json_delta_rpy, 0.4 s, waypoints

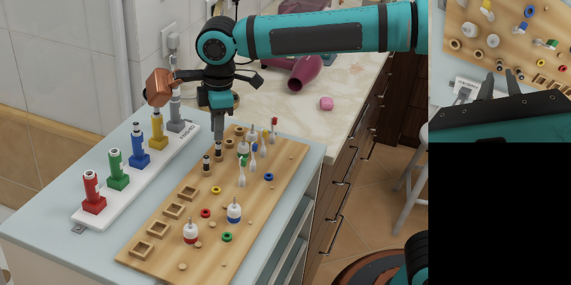R 563 249 83, 0 0 -100, -76 65 0, 26. Camera -32 1012 735, 51 -64 -58, -78 -63 1

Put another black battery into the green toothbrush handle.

{"arm": {"position": {"x": -2.8, "y": -2.4, "z": -40.1}, "rotation": {"roll": 0.1, "pitch": 0.5, "yaw": 0.6}}}
